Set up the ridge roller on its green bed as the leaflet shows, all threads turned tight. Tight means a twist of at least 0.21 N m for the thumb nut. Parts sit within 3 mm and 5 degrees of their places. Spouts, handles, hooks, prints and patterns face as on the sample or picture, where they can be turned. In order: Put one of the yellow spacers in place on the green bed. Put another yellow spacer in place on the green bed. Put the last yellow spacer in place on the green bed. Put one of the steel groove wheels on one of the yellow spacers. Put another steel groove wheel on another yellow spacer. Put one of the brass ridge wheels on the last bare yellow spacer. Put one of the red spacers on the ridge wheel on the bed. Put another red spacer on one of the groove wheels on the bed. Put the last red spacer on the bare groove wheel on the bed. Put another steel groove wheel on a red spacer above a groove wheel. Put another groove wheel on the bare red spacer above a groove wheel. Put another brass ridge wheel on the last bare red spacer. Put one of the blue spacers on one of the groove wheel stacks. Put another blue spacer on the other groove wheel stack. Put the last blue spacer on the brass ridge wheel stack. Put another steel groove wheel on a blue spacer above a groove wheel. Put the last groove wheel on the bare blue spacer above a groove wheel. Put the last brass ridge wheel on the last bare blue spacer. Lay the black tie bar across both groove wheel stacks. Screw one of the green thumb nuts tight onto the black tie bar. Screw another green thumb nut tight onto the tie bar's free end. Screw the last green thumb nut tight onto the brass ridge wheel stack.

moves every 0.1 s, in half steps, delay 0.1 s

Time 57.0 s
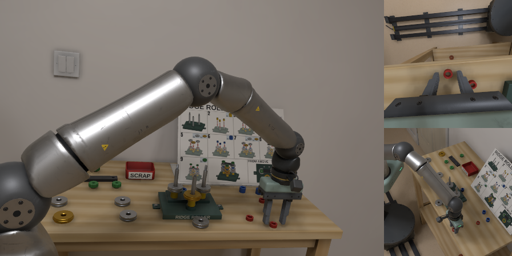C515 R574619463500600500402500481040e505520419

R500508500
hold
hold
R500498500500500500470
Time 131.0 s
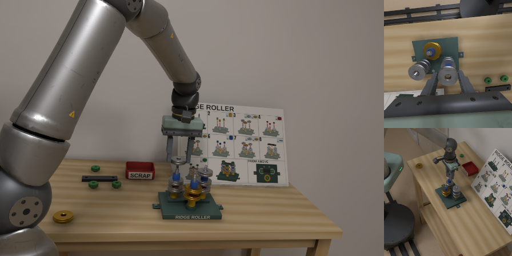C515 R501587480500600500402500481045e465485409

R499520498
R500520500
R500520500
R500518500
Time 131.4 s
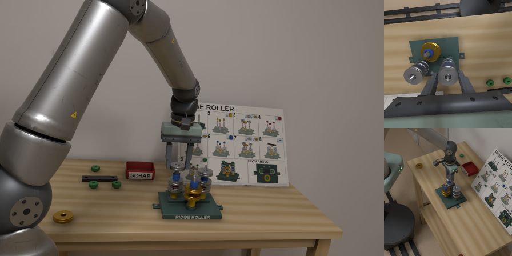C515 R501592480500600500402500481045e466486411

R500516500
R500512500
R500506500500500500511
R500502500
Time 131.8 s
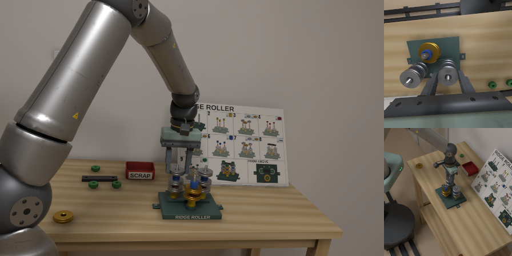C515 R501594480500600500402500481045e467487412

hold
hold
hold
hold
R500472500500500500512
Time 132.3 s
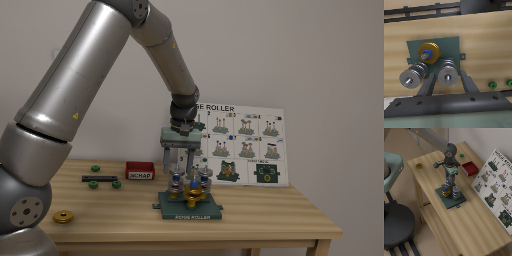C515 R501594480500600500402500481056e467487412

R495448497
R465452484496500499500
R436472470491500499500
R418496459489500499500
